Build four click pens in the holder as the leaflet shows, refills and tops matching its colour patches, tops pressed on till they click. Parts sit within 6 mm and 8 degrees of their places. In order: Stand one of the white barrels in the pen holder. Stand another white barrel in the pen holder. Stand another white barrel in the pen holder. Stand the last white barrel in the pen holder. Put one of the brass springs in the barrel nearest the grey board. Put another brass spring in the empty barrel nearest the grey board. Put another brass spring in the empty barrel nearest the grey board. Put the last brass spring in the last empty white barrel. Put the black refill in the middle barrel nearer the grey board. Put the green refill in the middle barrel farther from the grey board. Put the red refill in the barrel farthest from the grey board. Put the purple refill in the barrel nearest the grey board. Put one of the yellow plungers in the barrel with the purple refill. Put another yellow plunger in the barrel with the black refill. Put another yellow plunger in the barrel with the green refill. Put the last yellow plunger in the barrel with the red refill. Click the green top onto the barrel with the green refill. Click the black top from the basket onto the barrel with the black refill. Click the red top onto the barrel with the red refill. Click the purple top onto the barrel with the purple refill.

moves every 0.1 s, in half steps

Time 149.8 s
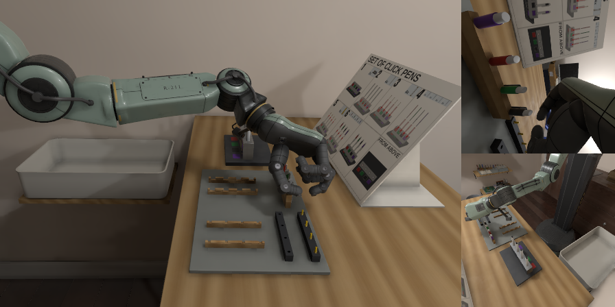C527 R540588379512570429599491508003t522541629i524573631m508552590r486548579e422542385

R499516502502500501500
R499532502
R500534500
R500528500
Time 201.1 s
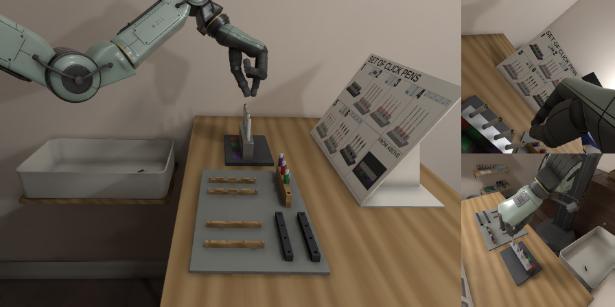C527 R514558456512595473599491511000t519549649i522564650m508553583r486549574e419542415

R513512460500468500500t500490500i499510500m500500506r500499505
R513514458500464500500t500487500i499512500m500500506r500499506
R513516458502464501500t500490500
R513514458502464501500i499504500
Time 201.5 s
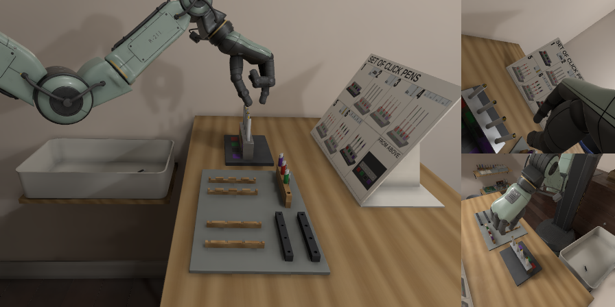C527 R517561447519596477592491537009t519536648i521576650m508553589r486548580e418550405

R513514458500464500500t500499500
R513514458500464500500
R513516458502464501500
R514514456502464501500t500501500
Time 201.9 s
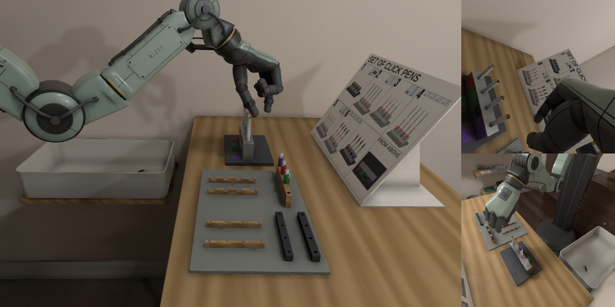C527 R520564438525596483579490561010t519536648i521576650m508553589r486548580e419555394

R516514457502464501500
R516514457502464501500
R513516458500464500500
R513514458500464500500
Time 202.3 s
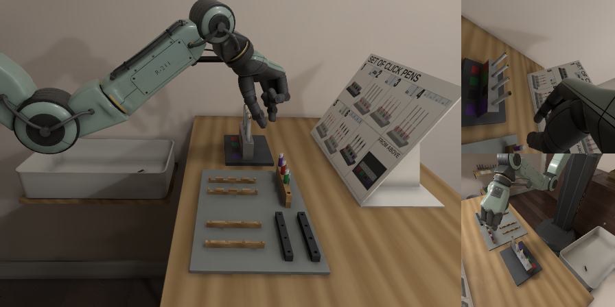C527 R524567429529595491558490581009t519537648i521576650m508553589r486548580e422556385

R515514459502464501500
R516514457502464501500
R516514457501464502500
R516514457499464502500
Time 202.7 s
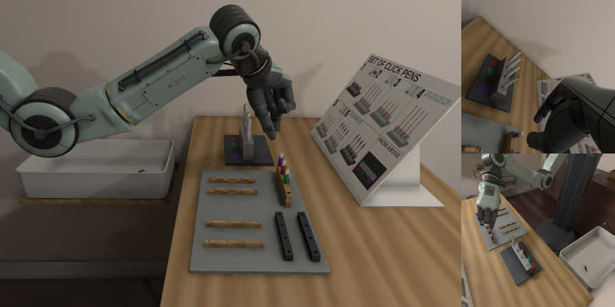C527 R527570420529596500534490594009t519537648i521576650m508553589r486548580e427554377

R516514457500464500500
R515512459502464501500
R515514459502464501500
R516516457500464500500
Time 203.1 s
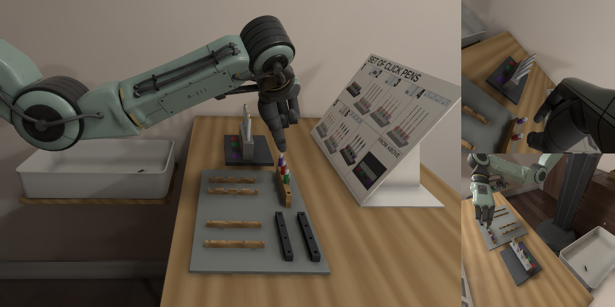C527 R530574411529595509507489599009t519537648i521576650m508553589r486548580e434547370

R516518457499464502500
R515518459499464502500
R511522466500472500500
R508524477500480500500
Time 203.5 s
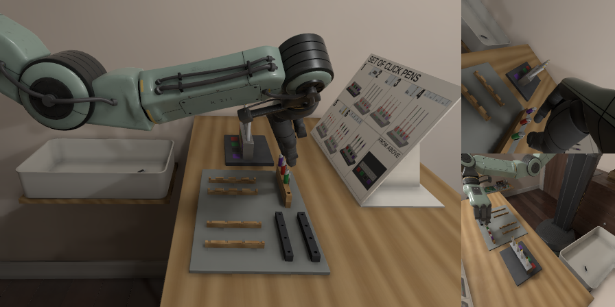C527 R533579403525595515483489598009t519537648i521576650m508553589r486548580e443536364

R505514489500490500500
R501502496
R500500500498500499500
hold
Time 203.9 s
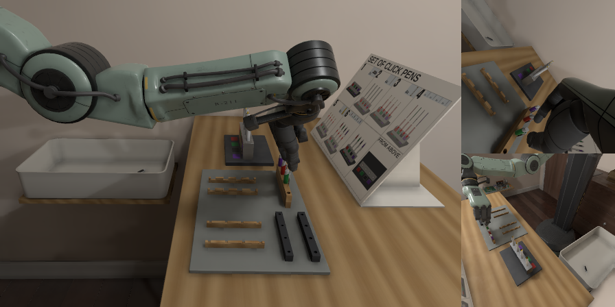C527 R534580403525596516480489597009t519537648i521576650m508553589r486548580e445533364

hold
R500516500
R498532501500498500500
R498534501
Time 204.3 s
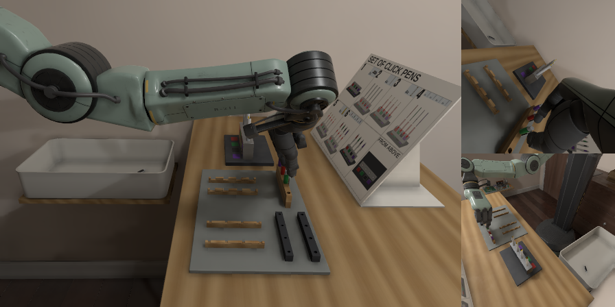C527 R533584403525596516479489597009t519537648i521576650m508553589r486548580e445533364

R500528500
R500526500
R500520500
R500512500
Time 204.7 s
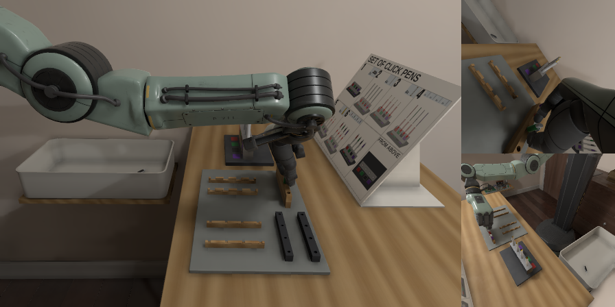C527 R533589403525596516479489597009t519537648i521576650m508553589r486548580e445533364

hold
hold
hold
Rt500503500i500497500
Rt500504500i500495500
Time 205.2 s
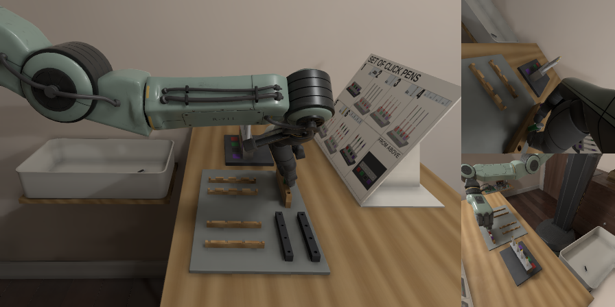C527 R533589403525596516479489597006t519538648i521575650m508553589r486548580e445533364

Rt500504500
Rt500504500i501495500
Rt500504500i501495500
Rt500504500i501495500
